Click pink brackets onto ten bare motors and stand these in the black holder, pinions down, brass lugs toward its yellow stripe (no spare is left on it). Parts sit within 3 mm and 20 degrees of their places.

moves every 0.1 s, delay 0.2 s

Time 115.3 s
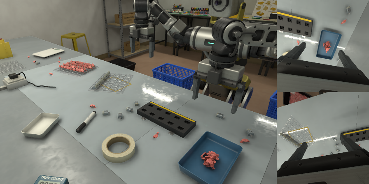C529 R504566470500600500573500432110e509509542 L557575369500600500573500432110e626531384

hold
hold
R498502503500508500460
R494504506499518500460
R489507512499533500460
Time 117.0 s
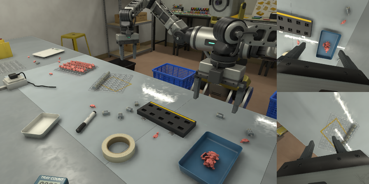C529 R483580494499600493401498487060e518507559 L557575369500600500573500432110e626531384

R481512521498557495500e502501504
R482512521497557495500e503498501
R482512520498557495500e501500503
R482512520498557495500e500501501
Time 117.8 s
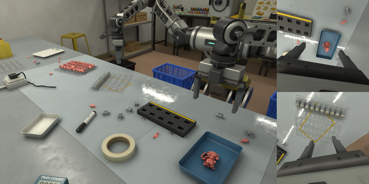C529 R468590511498599488499512599060e520507560 L557575369500600500573500432110e626531384

R482512520497557493500
R482511521497557492500
R482512521497556492500
R482512520497554492500
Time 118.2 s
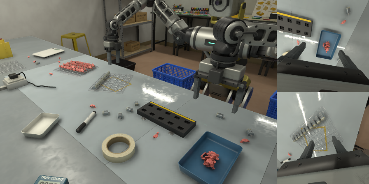C529 R460595520497599485575512565060e517507556 L557575369500600500573500432110e626531384

R484511518497551492500
R488508513498539494500
R492505508499524497500
R496502504500511499500
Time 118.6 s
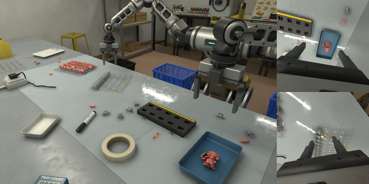C529 R453600528497599483600502494060e514508552 L557575369500600500573500432110e626531384

hold
R500500500500500500500
hold
hold
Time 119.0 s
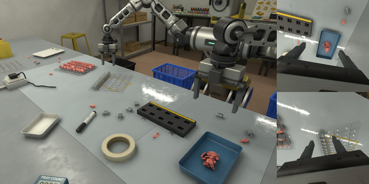C529 R451601529496598483598500479060e513508551 L557575369500600500573500432110e626531384

R499503499499500500480
R498507497497500500500
R496512495496500501500
R495515494495501501500
R495513495495501501500
R497510496
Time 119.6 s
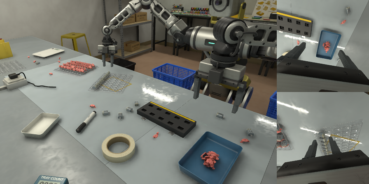C529 R450605528495598479598500479040e511512553 L557575369500600500573500432110e626531384

R499505498498500501500
R500501499
hold
hold
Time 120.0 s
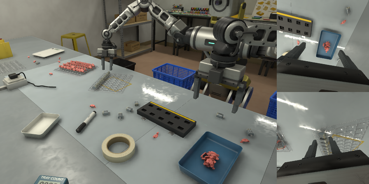C529 R449608527494597475598500478040e510514555 L557575369500600500573500432110e626531384

hold
R500502500
R500506500
R500511499
R500513499
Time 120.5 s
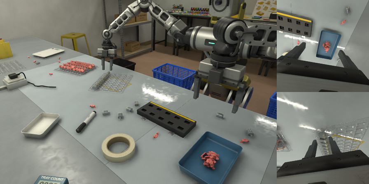C529 R449609526494597475598500478040e509515555 L557575369500600500573500432110e626531384

R500512500
R500509500
R500505500
R500502500
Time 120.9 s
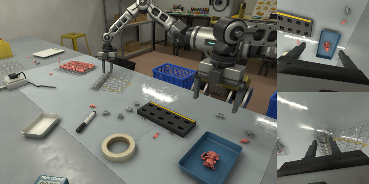C529 R449614526494596474598500478040e508517555 L557575369500600500573500432110e626531384

R500501500
R500501500500500499460
hold
hold
hold
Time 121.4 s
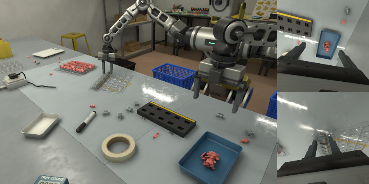C529 R449614526495597475598500478028e507517554 L557575369500600500573500432110e626531384

hold
hold
Re501502504
Re502506511
Re502510516
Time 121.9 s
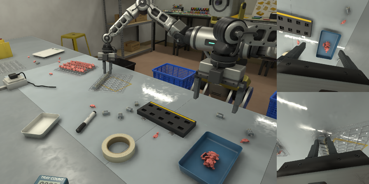C529 R449614526495597475598500478028e507518555 L557575369500600500573500432110e626531384

R500501500500500500500e502512518
Re502513518
Re502514517
Re503515517
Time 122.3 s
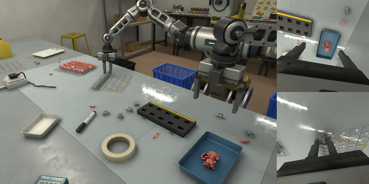C529 R449614526495597475598500478028e508522562 L557575369500600500573500432110e626531384

Re503516516
Re502517515
Re502518515
Re502519514
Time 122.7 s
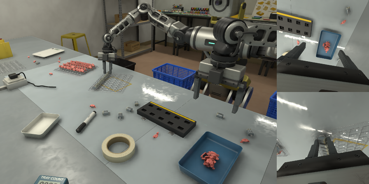C529 R449614526495597475598500478028e509529569 L557575369500600500573500432110e626531384

Re502521513
Re502520511
Re502517509
Re502516508
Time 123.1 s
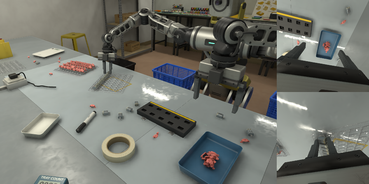C529 R449614526495597475598500478028e510537574 L557575369500600500573500432110e626531384

Re502518508
Re501517506
Re501512504
R500500500e501509503
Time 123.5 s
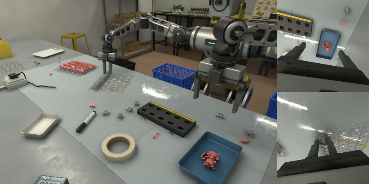C529 R449614526495597475598500478028e511544577 L557575369500600500573500432110e626531384

R500498500e501505502
R500493500e501500501
R500483500e503496502
R501476495500499501500e501498501
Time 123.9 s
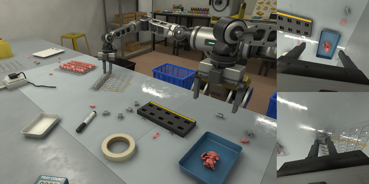C529 R449613526495597475598500478028e511546578 L557575369500600500573500432110e626531384

R505475485500497501500e500501500
R510481472500495501500
R514490458500493502500
R517496447499491503500
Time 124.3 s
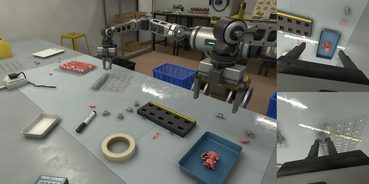C529 R452603518494597475599502483028e511547578 L557575369500600500573500432110e626531384

R518499442498489503500
R519500441498489503500
R519500441499490503500
R519500441499490503500
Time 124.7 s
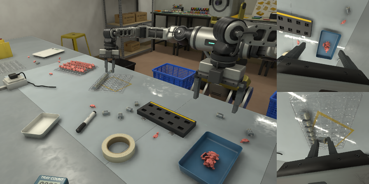C529 R459603496494596472600505497028e503564569 L557575369500600500573500432110e626531384

R519500441499489503500
R519500441499489504500
R519500441499490504500e489511454
R520500441499490504500e491505453
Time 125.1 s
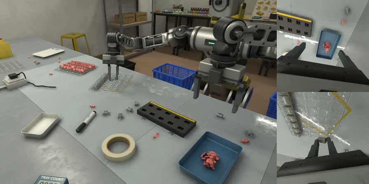C529 R467603471494595471599510512028e497578549 L557575369500600500573500432110e626531384

R519500441499490504500
R519500441499489503500
R519500442499489503500
R519500442499490504500
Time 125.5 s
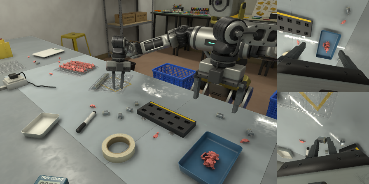C529 R475603446494595469595515527028e494580527 L557575369500600500573500432110e626531384

R519500442498490504500
R519500442498490504500
R519500442499490504500
R518501445499491504500e518493452
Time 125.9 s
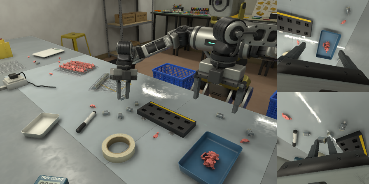C529 R483603421493594466589521541028e497579505 L557575369500600500573500432110e626531384

R514507455499492504500e518497462
R510515468499494503500
R505522483
R501524494
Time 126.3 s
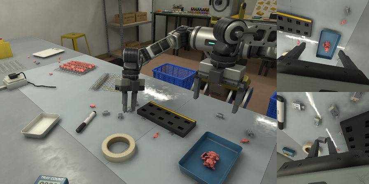C529 R489606401492593465582526551028e504577488 L557575369500600500573500432110e626531384

R500520500
R500514501
R500508501
R500504500
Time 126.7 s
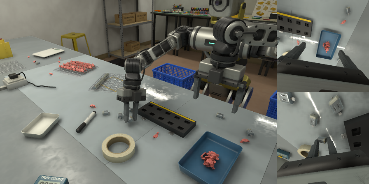C529 R490614400492593465582526551028e505580488 L557575369500600500573500432110e626531384

hold
R500500500
hold
hold
R500500500500500500515
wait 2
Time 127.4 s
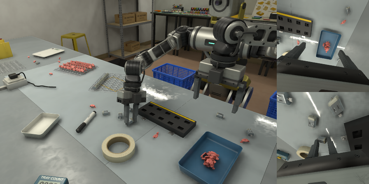C529 R490615400492593465582526551028e505581488 L557575369500600500573500432110e626531384

hold
L498501501500500500460
L492503504499501502460
R500501500 L483506508497502505460
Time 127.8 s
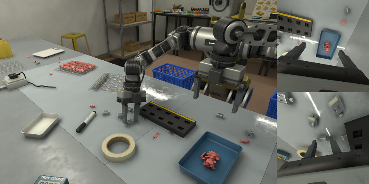C529 R490615400492593465582526551042e505581488 L557575369500600500573500432110e626531384

R500498500 L470512515495503508464
R500493500 L459517520493505510500
R500483500 L453519523492506511500e480504506
R499476504 L451519524491505512500e478503508
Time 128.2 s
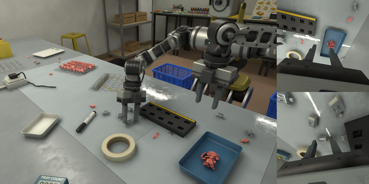C529 R490614400492593465582526551043e505580488 L544580375490599493570503428034e622533384

R495475513500502499500 L450519525490505513500
R491480525499505498497 L450520525490506513500
R485488540499507497500 L450520525490506513500
R482495551499509496500 L450520525490505512500e469509517
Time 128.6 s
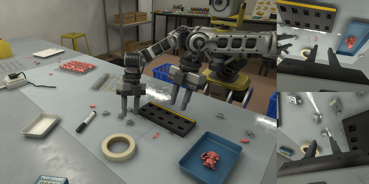C529 R488605403492593465583525549043e502577492 L526587384473595483564504423034e611535388

R480499556498510496500 L449520524490505512500e466509521
R480500557498510496500 L451520523490505512500
R479500558499510496500 L456521521490504511500
R479500558499511496500 L464523517492503509500
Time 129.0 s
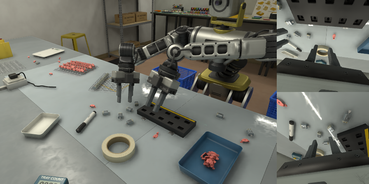C529 R481602425492593463590523537040e496581513 L505595395456586473557503418034e597540397

R480500557499511496500 L477525511495502506500
R480500557499510496500 L488524505497501503500
R480500557498510495500 L495518501
R479500557498510495500 L499511499
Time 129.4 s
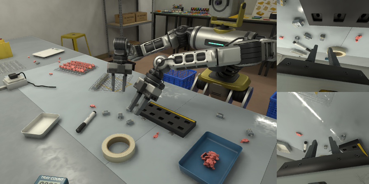C529 R472602450491592462596518522040e495581537 L492606401446577467553501415034e589548403

R480499557499510496500 L501506499
R480499557499510496500
R480500558498510496500
R480500558498510495500
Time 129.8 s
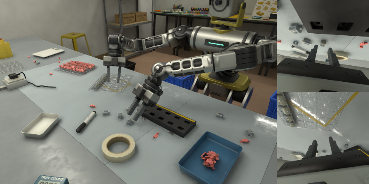C529 R464602474491592461599512507040e500574559 L491610401446577466553500415034e589550403

R480500557499510495500
R480499556499510496500
R480499556499510496500
R481501552498510497500
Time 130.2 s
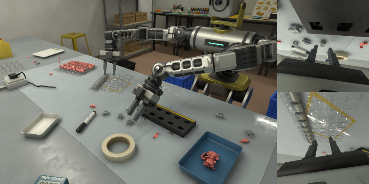C529 R455602499492591460600505492040e509550576 L491610401445577466553500415034e589550403

R485508540498508497500
R491513527499505498500
R496514513
R499510504
